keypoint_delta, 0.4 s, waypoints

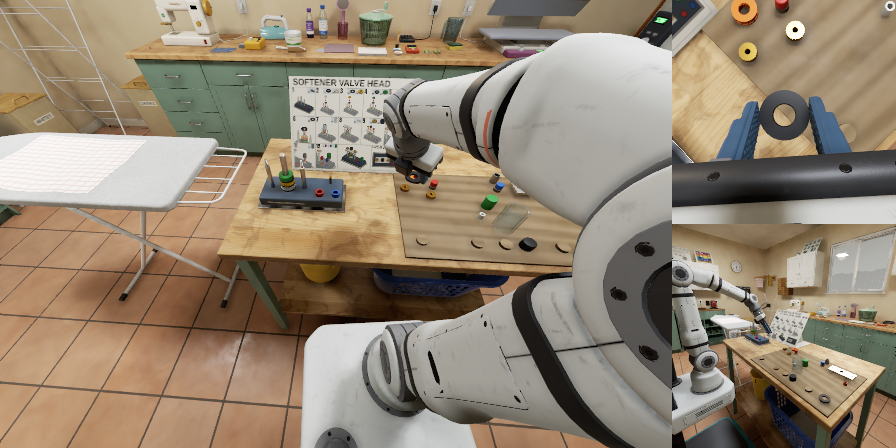R 199 357 455, 35 86 36, 73 -1 -69, 43. Base. Camera 527, 0 77 63, 100 0 0

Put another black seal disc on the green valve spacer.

R367488531468500501471501540 B500500500
